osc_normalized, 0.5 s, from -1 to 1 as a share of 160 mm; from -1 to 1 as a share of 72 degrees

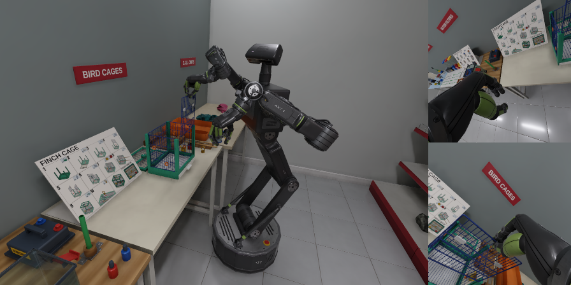R 452 22 457, 30 -32 -90, 81 -41 42, 0, tips 16 37 125, 23 50 125, 6 51 124, -10 42 58, -22 41 52. L 374 410 355, -1 1 -100, -100 0 1, 23, tips 15 -28 124, 23 -65 126, 6 -66 125, -10 -40 66, -21 -38 59. Base. Camera 596 1145 691, -23 -88 -41, -97 23 5

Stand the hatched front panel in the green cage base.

[0.034, -0.012, -0.006, -0.014, 0.009, -0.032, 1.00, 0.000, 0.000, 0.000, 0.000, 0.000, 0.000, 0.000, 0.000, 0.000, 0.000, 0.000, 0.000, 0.000, 0.000, 0.000, 0.000, 0.000, 0.000, 0.000, 0.000, 0.000, 0.53, 0.000, 0.000, 0.000, 0.000, 0.000, 0.000, 0.000, 0.000, 0.000, 0.000, 0.000, 0.000, 0.000, 0.000, 0.000, 0.000, 0.000, 0.000]
